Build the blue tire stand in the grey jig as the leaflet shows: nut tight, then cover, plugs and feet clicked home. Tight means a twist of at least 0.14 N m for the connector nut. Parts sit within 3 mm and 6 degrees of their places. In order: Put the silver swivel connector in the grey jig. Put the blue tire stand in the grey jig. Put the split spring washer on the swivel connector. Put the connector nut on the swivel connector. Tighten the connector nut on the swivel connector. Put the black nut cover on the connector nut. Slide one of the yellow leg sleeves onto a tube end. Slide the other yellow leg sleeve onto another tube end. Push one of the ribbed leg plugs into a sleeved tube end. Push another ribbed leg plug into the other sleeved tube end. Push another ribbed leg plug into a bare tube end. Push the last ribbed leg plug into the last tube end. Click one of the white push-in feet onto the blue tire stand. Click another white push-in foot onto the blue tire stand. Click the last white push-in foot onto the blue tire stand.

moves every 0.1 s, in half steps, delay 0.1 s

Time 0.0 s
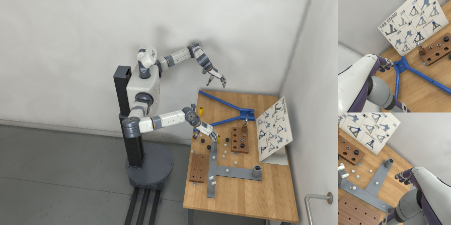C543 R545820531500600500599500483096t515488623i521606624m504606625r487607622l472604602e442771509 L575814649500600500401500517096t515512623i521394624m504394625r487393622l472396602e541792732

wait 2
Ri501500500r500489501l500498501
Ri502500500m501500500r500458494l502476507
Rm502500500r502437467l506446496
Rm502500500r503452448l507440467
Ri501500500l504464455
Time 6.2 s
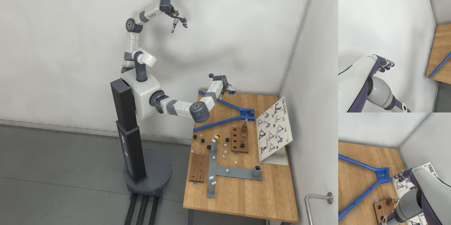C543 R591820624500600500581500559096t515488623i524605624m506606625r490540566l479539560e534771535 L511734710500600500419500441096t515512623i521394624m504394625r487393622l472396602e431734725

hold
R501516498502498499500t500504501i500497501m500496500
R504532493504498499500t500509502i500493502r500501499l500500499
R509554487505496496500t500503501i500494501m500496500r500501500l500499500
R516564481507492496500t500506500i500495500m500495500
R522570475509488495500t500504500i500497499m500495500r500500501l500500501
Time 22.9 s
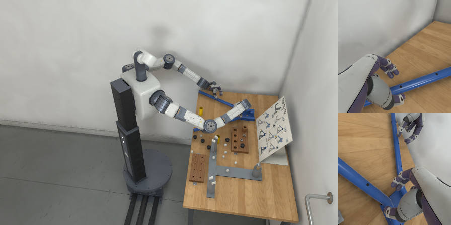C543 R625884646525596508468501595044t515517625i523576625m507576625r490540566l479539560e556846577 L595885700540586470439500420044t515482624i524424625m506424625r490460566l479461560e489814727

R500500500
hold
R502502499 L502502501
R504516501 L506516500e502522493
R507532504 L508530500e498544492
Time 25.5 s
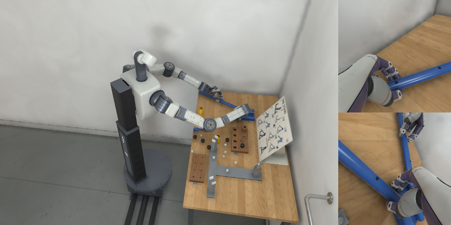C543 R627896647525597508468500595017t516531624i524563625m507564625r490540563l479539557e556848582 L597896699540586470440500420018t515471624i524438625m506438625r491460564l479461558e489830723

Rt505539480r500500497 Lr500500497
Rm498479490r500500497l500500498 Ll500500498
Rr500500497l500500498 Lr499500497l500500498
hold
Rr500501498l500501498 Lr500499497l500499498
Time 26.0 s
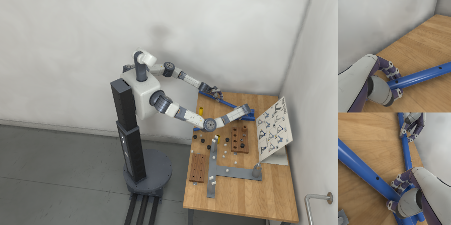C543 R627896647525597508468501595017t515531624i524562625m502563625r491540558l479540553e556848582 L597896700541586470440500420017t516470624i526438625m509438625r490460559l479460553e489830723

hold
R500494500
Rt505539480m503478489r499501499l500501499 Lt506460480i495522491m497519490r500499498l500499498
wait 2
Rt504539480m500479490r500501499 Lt505459479r499498499
hold
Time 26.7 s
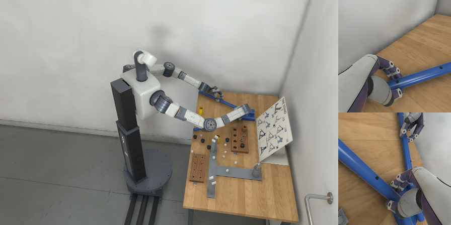C543 R628896647525597508468501595017t516531624i525562625m506563625r490542557l478542551e556848582 L597896700541586470440500420017t517471624i528438625m511439625r490458556l478459551e489830723

R499478502 L499480496
R498450501m494481491r500501500 L501452496e497498511
R502418501 L503420497e493494519
R502392501 L505404496500502500500e498482515
R506382500m498479490 L508394498t506459479m494519490e504460513
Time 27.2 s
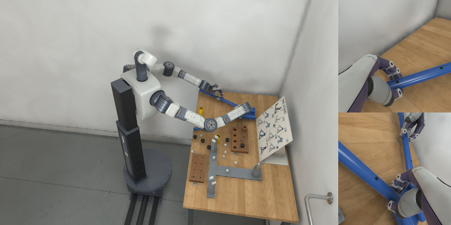C543 R628888646525597508468501595017t515531624i525562625m506563625r490543556l478542551e558844581 L598887700540586470440500420017t517471624i528438625m511439625r490457556l478459551e488828726

R510384499 L511396495e512452505
R516390498 L517396493e514446498
R520392497 L521398492t507459479i492522491m502517491
R522400496m503478489 L523406492501502502500
R526414495 L527422493
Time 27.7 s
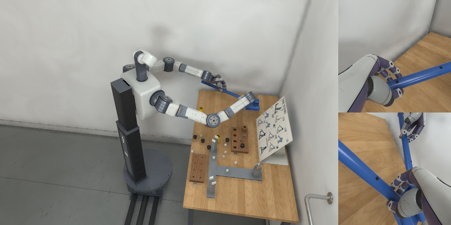C543 R632863646525597508468501595017t515531624i524562625m502563626r490543556l478542551e563833583 L602863699540586470440500420017t517470624i524437625m506440625r490457556l478459551e491816725

R522440496 L523444494e519462472
R512466497 L513470494e508470485
R500484500 Lt505460480i499522491e503488495
hold
hold
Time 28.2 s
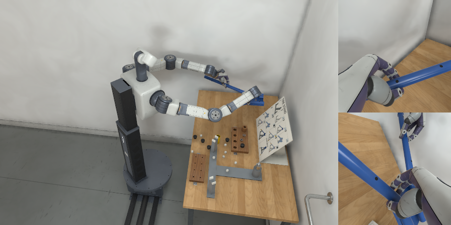C543 R636854645525597508468501595017t516530624i525562625m503562625r490543556l478542551e565827586 L606854698539587470439500421016t518470624i523438625m509440625r490457556l478459551e493812721

R499486502498500507500 L498492499495498505500
R501484502493498512500 L497490497491498511500
R501484502493498512500t504540480i495478491m502479489
R497488503 L497494497495500504500
L498494499
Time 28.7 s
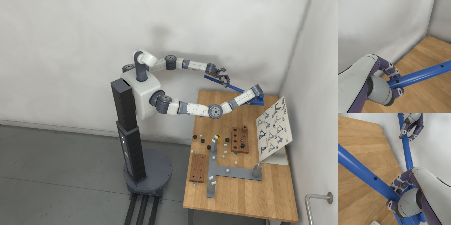C543 R637853644519598504467502594017t515531624i521562625m508562625r490543556l478542551e566822592 L606854698535588467440494420016t518470624i524438625m509440625r490457556l478459551e494811719

Ri500479491m497482491
hold
Lt503460479i496521491 B499499500
B495495500
B490490500
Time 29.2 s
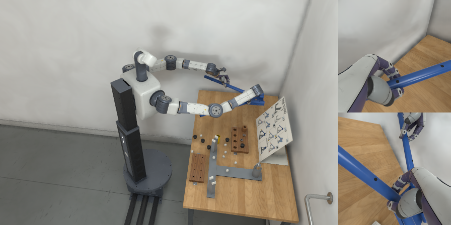C543 R636853644518598504467502594017t514531624i520562625m508562625r490543556l478542551e566822591 L606853697534588467440493420016t518470624i524438625m509440624r490457556l478459551e494811718

Rm497481490 B484484500
B478478500
B473473500
B468469500
Ri501479491m500480489 B465465500
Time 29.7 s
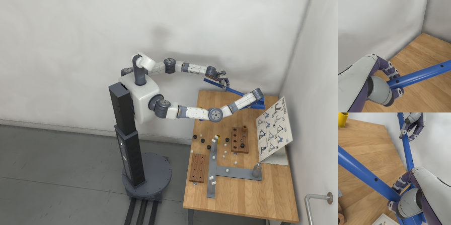C543 R634853629518598504467502594017t513531624i519562625m505563625r490543556l478542551e563822574 L604853682535588467440493420016t517470624i524438625m509440624r490457556l478459551e491811701

B461461500
Lt504460480m496518490 B457458500
B454455500
B451451500
B449450500
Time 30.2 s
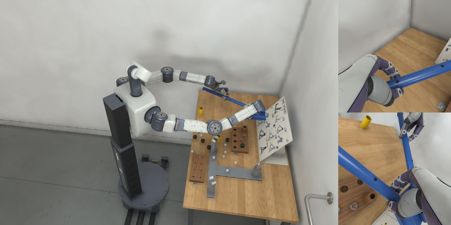C543 R629853599518598504467502595017t514531624i523561625m507562625r490543556l478542551e558822542 L598854652534588467440493420015t517470624i524438625m511441624r490457556l478459551e486811669

B448449500
Li497520492 B449449500
B449450500
B449450500
B450450500
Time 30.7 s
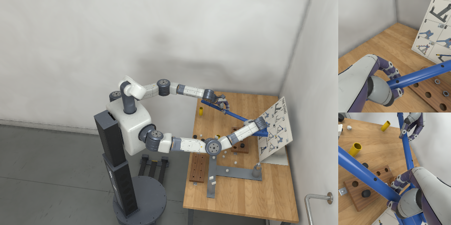C543 R622853560518598504468502595017t514531624i523561625m507562625r490543556l478542551e551822503 L592853613534588467440493420015t517470624i525439625m510441624r490457556l478459551e479811630

B452453500
B455456500
B457457500
B462462500
Rt507540480i497479490 Li495519492 B466466500
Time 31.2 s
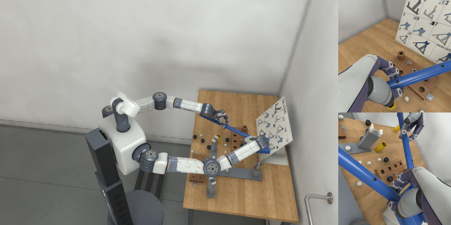C543 R616853526518598504468502595017t514530624i523561625m507562625r490543556l478542551e545822471 L586853579534588467440493420015t517470624i525439625m510441624r490457556l478459551e474811598

B469470500
B474475500
B480479500
B485485500
B490491500
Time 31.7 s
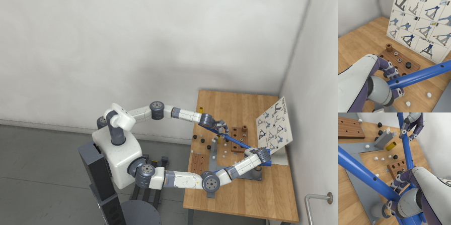C543 R613853506519598504467502595016t516530624i525561625m507562625r490543556l478542551e542822453 L583853559534588467440493420015t517470624i523438625m510441624r490457556l478459551e471811580

B496496500
hold
hold
L498498501
hold
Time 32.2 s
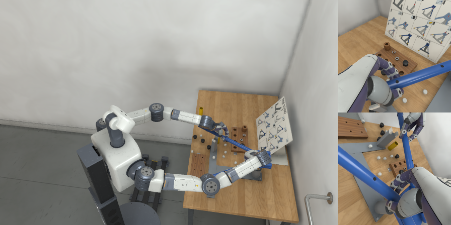C543 R613853505518598504467502595016t516530624i525561625m507562625r490543556l478542551e542822452 L582853557534588466440493420015t517470624i523438625m510441624r490457556l478458551e470811579

hold
hold
hold
Lm495519490
hold
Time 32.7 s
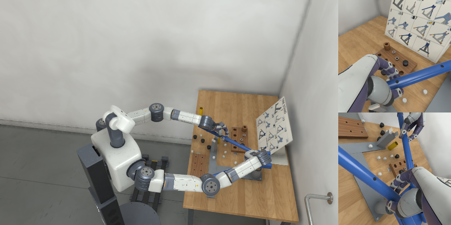C543 R613853504518598504467502595016t516530624i525561625m507562625r490543556l478542551e542822451 L582853557534588466440493420015t517470624i523438625m510441624r490457556l478458551e470811579

hold
R496502501498500501500 L496508501499500502500
R494514502499500502500 L494520502
R495522504497500505500 L494528502497500505500
R495522504t506540479i495478490m498481490 L495526504
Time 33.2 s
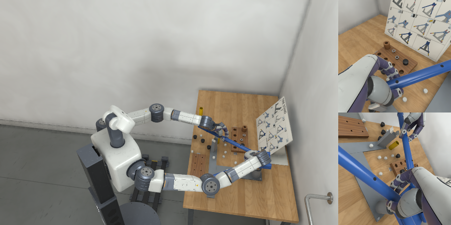C543 R612856504517598503468503595016t516530624i525561625m507562625r490543556l478542551e542823452 L582856557533588466440492420015t517470624i523438625m509441624r490457556l478459551e470813578

R497516503499498502500 L495520504497498503500
R494512500 L494516502
R496510499501500502500i488477489 L496512501
R495510497501500502500 L498512501
R498504499 L498508499
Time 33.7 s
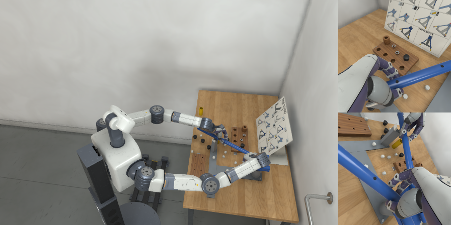C543 R612861505516599502467504594016t516531624i525560625m504562625r490543556l478542551e542824454 L581862558531588465441489420015t517470624i523438625m509441624r490457556l478458551e470815577

Rt507540480i497479490m501480490
hold
Rt506540480i500480491
hold
hold
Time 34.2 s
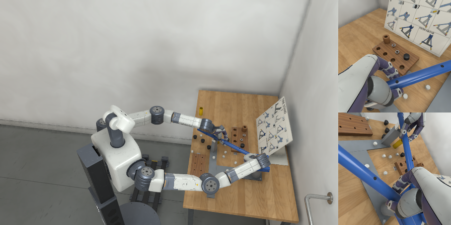C543 R612862505515599502467504594016t517531624i521561625m505562625r490543556l478542551e542824454 L581863558532588465441489420015t516470624i523438625m509441624r490457556l478458551e470816577

hold
R493494498 L496494499
Rt503539480i498479490m500481490 L495492497
hold
hold
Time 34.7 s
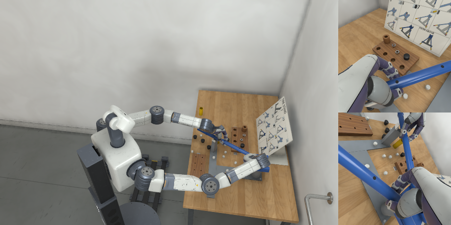C543 R612863505515599502467504594016t516531624i519561625m507562625r490543556l478542551e542825453 L581863557532588465441489420015t516470624i523438625m509441624r490457556l478459551e470816578

Ri502480491m498482491
hold
R497494503t503532484i500483493m499486494 L498498499
R494506502499500502500t503524487i498484493m500493497 L498506499498500499500
R496514501t503525486m499493497 L499514498496500499500i498517493m497514492
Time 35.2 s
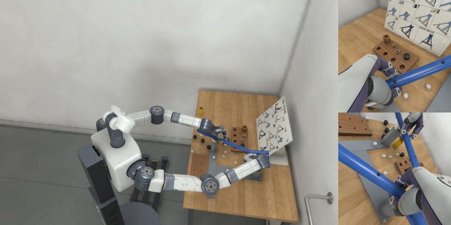C543 R612862504516599502467503594000t517545620i520554622m506548619r490543556l478542551e542825454 L581863557531589465441489420009t515466623i523440624m508444623r490456555l478458551e470816577

R496516501t503527485i500483493m499492496 L499518498
R496514501499500502500 L499512498496498499500m496515491
hold
Rt504528484i498482492 Lm498511493
Rm502492496 Lm503501499
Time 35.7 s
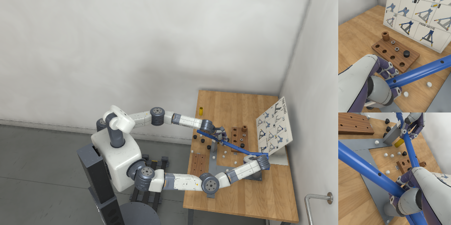C543 R612866504513599501467503594000t516545620i522554623m503547620r490543556l478542551e542825455 L581866557528589465440488421007t515466623i524440625m502448622r489456555l478458551e471817576

hold
R494500500t502522489i496486494m501494497 L498502499t504472488i498514495m501503498
R494500500t500508497i498495499m500498499 Lt501490497i499505499m500502499
Rt499499500i500501500m499501500 Lt500501500i500499500m499501499
Rt500497500i501503500m499504500 Lt500503500i500498500m499499500
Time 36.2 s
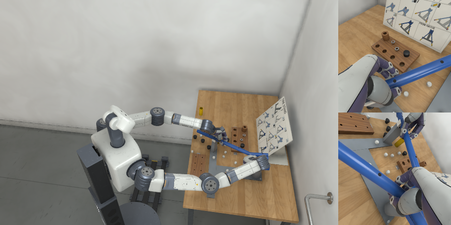C543 R612867505513599501467503594000t516544620i524555624m504547620r490543556l478542551e541825455 L581866557528589464440487421010t515467623i524438626m504445624r489456555l478458551e471817576

Rt500496500i500504500m498505500 Lt501504499i500496499m499497499
Rt500483502i502516501m498519503r500499502l501498502 L496502499499498496500t501511500i500488499m499484500r500503503l500501504
Rt499479503i500515501m500524503r500498506l500499503 Lt500511501i500487499m500482500r500502504l500501503
Rm503521503r500499504l500498506 Lt500507501i500494500m503486501r500501507l501502506
Rt500494501m503507501 Lt500502501i500500501m503496501r500501507l501500504
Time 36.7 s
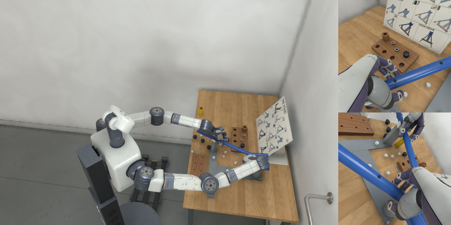C543 R611866505514599501467503594032t515524623i525571625m502570624r490541560l478540554e542825455 L581866557531588464440488421038t515479624i524425624m503427624r490459559l478460554e470818577

R502504499m503500501r500500502l500500503 Lm502501501r500501506
Rm502498501l501500502 Lr500500507l500500502
Rr500500502 Li500501500r500500508
Rr500500502 Lr500500508
Rr500500502l500500501 Ll501500501
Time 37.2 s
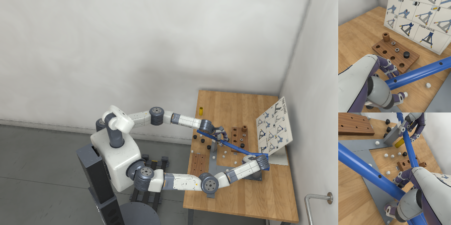C543 R611866504514599501467504594037t515521624i524572625m506573625r490541563l479539559e542825455 L581865557531588464441489420038t515480624i524427626m506427625r490460567l478460559e470817577

hold
Rr500499501
Rr500499501 Ll500501500
Lr500500503
R505504503
R507506502r500500501 Lr500499502
R507506502 Lr500498501
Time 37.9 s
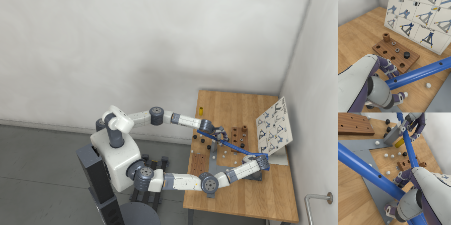C543 R612866505514599501467504594037t515521624i524572625m506573625r490540566l479539559e542824456 L581865557531588465441489420038t515480624i524427625m506427625r490461569l479461559e470817577

hold
hold
R501494502503500489500 L501512502502500491500r500499501
R499486502507500479500 L501510504505500480500
R494478502509500473500 L499510504507500473500r500500501e478510541
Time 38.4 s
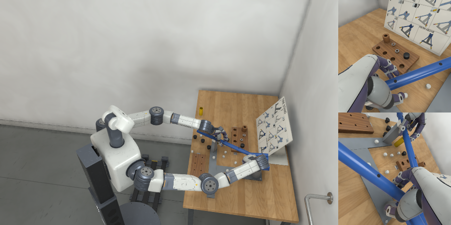C543 R612865505520598503467504594037t515521624i524572625m506573625r490540566l479539559e541829451 L581865557536587466440494420038t515480624i524427625m506427625r490460567l479461559e469818579

R492476502510500475500 L499508502507500473500r500500501
R495484504508500483500 L499510502503500482500
L499512502500500492500
hold
R502502501500500500500t500504501i499496501m500495500 Lt500495500i500505500m500505500r500500501
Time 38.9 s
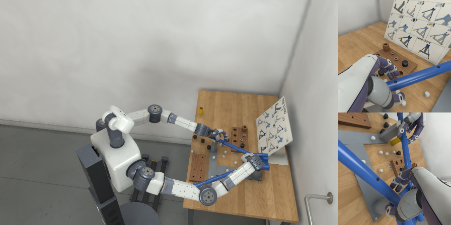C543 R611862506532594508468503595037t515521624i524572625m506573625r490540566l479539559e539834443 L581864558547583469440504420038t515480624i524427625m506427625r490460566l479461559e467819584

Lr499500500
Rt500504500i500495500m500495500 Lt500495500i500506500m501505500
R500502500t500505500i500493500m500495500 Lt500495500i500506500m501505500
Rt500505500i500493500m500495500 L499512502t500496500i500506500m500505500
Rt500505500i500494500m500495500 Lt500496500i500506500m500505500r501500501
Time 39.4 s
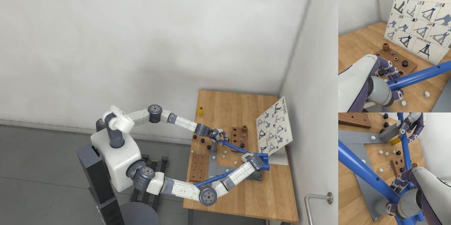C543 R611862506532594507468504595022t515528625i524563626m506565626r490540566l479539559e539834443 L581864558547583469440504420022t515472625i524435626m507435625r490460565l479461559e467819584

Rt499500500i500493500m500497500 Lt499500500i499501500m500505500
Rt501515495i499491497m500493497r500500499l500500499 Li499500499m500505500
Rt503531487i497485493m500486493r500500497l500500497 Lt500490498i499508498m500503499
Rt505542479i496480490m499481490l501500497 Lt503474491i498516495m499510495r499500498l500499498
Rt505540480r500500497 Lt505461482i497522492m499517491r499500497l501500497
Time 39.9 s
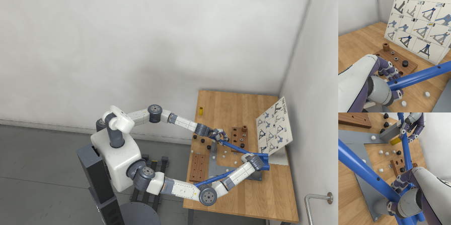C543 R611862506532594507468504595016t515531624i523560625m506563625r490540564l479539557e539834443 L581864558547583469440504420018t515471625i524437626m506439625r490459565l479461559e467819584

Ri497479491m499480490r500500497l501501498 Lt506458479i496523491m499518490r500500497l501499497
Rr500500497l500500498 L498508501t506458479i496524490m498518490r500500497l501499498
R501492502r500500497l500500498 L498504501l500499498
R498490501r500500497l500500498 L498500499t505458478r500499497l500500498
R499488496 L498496494t506457477m504512493r500499498l500500498
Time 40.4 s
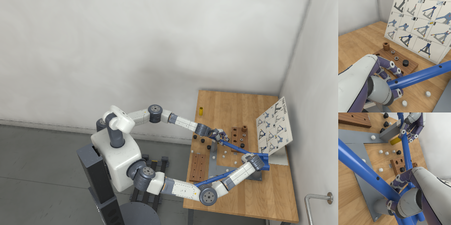C543 R612862506532594507468504595015t517531624i526559625m509562625r490540559l479540554e539834443 L582865558546584470440504420014t515471625i531440625m501445623r490458559l479460554e467819584

R500488492r500501498l500501498 L499494490
R500488492 Lt506457478i488523490r500499498l500499498
L497494490
Rr499501499l500501499
Lt506457478i487524489m500511494r499500499l500500499
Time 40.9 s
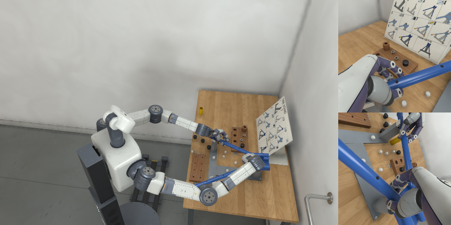C543 R612861505532594508468503595015t517531624i526559625m509562624r490541557l478541552e539834443 L582865558545584470440503420013t516471625i533440625m505445623r490457557l479458552e467819583

hold
R497496497r500501499
R497498497501500502500 L496496493498498499500t507458478i498523490m501512493r500500499l500500499
R498500494499500504500 L498496492498498501500
R499502496499500504500 L498498492498498501500t506458478i502520491
